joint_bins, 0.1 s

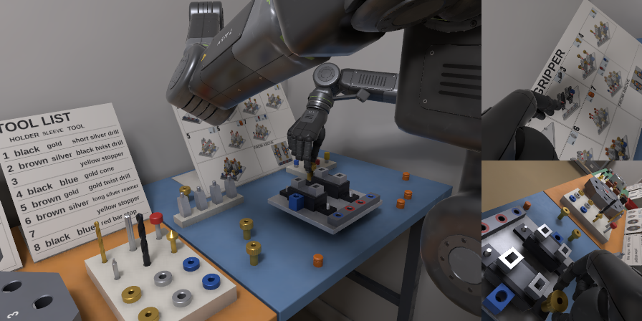R joints 48 19 -49 70 81 -87 -78, 461 -64 95, 0 1 -100, -38 93 1, 10, tips 8 29 124, 21 63 125, 6 45 70, -10 42 62, -22 40 56. L joints 63 8 -35 60 36 -76 2, 660 83 252, 0 0 -100, -91 42 0, 96, tips 15 12 123, 21 -106 124, 4 -106 125, -13 -107 122, -28 -104 102. Torso joints 396. Base. Camera -187 456 425, 84 -42 -36, -46 -88 -4

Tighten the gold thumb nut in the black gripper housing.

128 128 128 128 128 128 128 0 128 128 128 127 128 128 128 128 128 128 128 128 128 128 128 128 128 128 128 128 128 128 255 128 128 128 128 128 128 128 128 128 128 128 128 128 128 128 128 128 128 128
